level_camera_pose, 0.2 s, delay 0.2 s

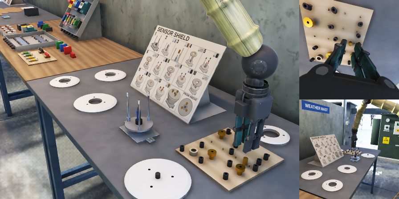R 270 471 712, 0 100 0, 47 0 -88, 25. Camera 555, 0 43 90, 100 0 0
R567618428500600500547500412025

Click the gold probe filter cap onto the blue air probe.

R567623428500600500559500420025
